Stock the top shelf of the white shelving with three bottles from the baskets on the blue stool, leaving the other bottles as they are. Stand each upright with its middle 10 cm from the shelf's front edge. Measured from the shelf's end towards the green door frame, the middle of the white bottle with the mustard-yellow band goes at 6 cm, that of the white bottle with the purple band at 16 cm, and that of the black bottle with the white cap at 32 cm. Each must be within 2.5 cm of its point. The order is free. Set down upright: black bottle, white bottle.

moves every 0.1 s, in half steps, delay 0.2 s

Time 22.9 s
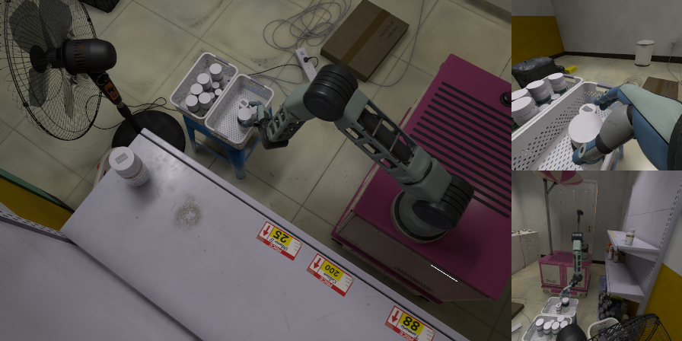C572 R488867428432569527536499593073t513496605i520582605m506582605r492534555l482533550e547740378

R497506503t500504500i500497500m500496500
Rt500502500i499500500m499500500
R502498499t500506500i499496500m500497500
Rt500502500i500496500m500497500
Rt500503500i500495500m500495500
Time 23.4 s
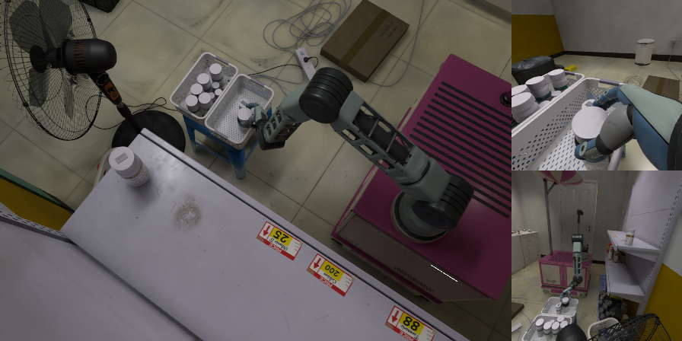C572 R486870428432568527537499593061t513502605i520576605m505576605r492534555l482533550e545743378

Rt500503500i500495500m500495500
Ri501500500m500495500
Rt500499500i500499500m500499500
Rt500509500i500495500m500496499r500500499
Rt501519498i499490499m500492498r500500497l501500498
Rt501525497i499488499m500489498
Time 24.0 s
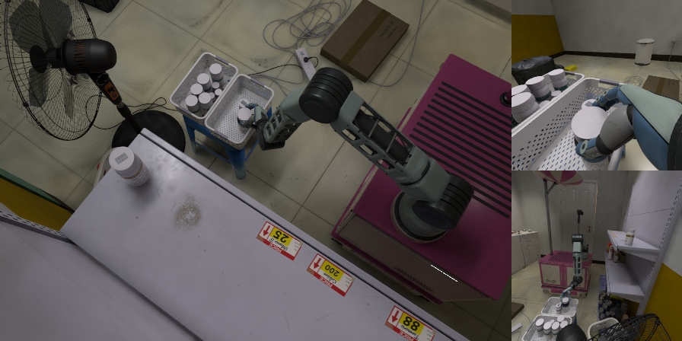C572 R486870428432568527537499593054t513505605i520572605m505571605r492534555l482533550e545743378

hold
Rt502525496i499486499m500487498r500500498l501500498
Rr500500498
Rr500500498l500500498
hold
R500494500r500500498l500500498e505498506
R500476500
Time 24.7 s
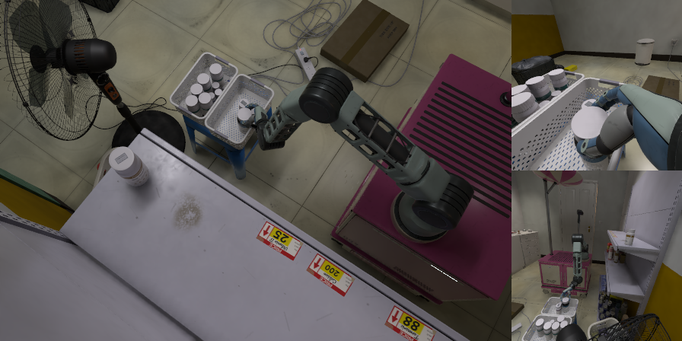C572 R486870428432569527537500593050t513507605i520570605m506570605r492534551l483533546e545743378

R500452500
R497426493500498500500r499501498l500501499
R494408487
R492394482500496500500e539422465
R493392475500494500500e545420464
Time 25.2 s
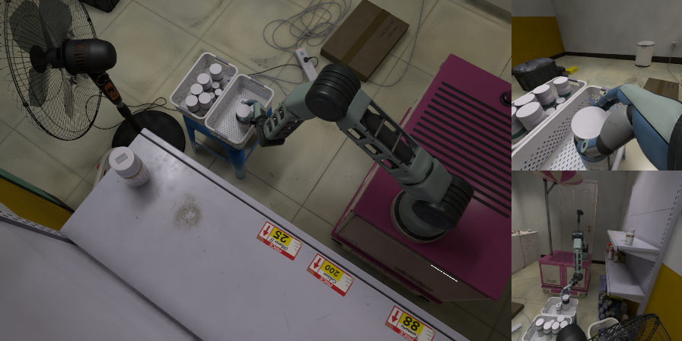C572 R485859427432569526536499593050t513507605i520570605m506570605r492534548l482533544e549736376

R497390469500492500500
R499392463500492500500
R502392460500492500500
R506396456500492500500
R509394452500492500500e566432451
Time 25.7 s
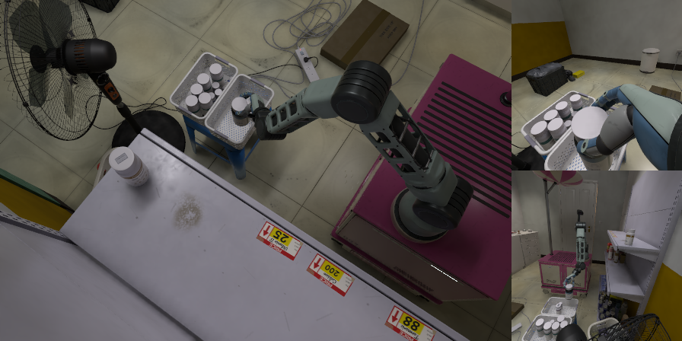C572 R484830419431569522530500595050t513507605i520570605m506569605r491535548l482534543e561714364

R510396449500492500500
R512400449498492501500
R513400446500492500500
R516402442500492500500
R516404442500492500500
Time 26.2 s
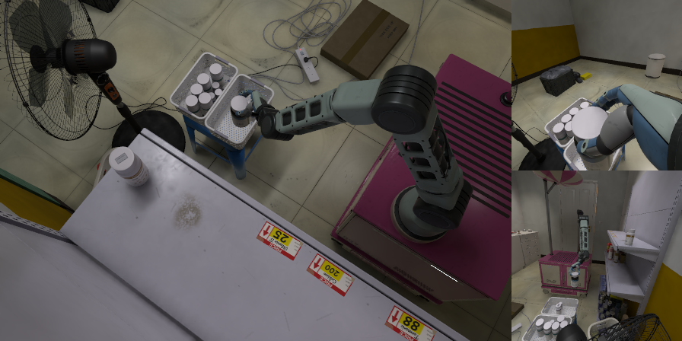C572 R486803405429569517523500597050t513507605i520570605m506569605r491535548l482534543e578696349

R517402440500492500500t503526496i498487498r500501499l500501499
R517404440500492500500
R518406442500492500500
R519404439500492500500
R518404437498492501500
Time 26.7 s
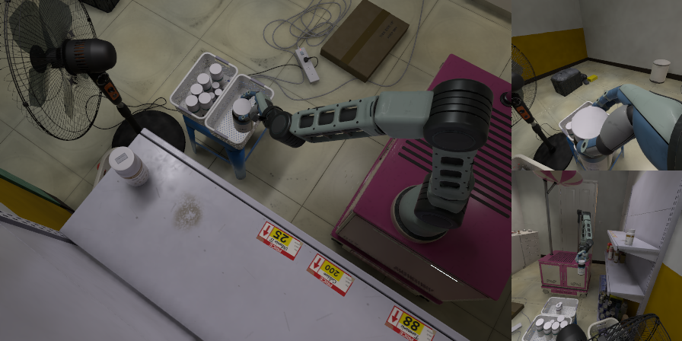C572 R490778389428569512516500599050t513507605i520570605m505569605r491535547l482535543e598685334

R518404437498492501500
R519404439500490500500
R518404437500490500500
R514406439500490500500
R514404439500488500500
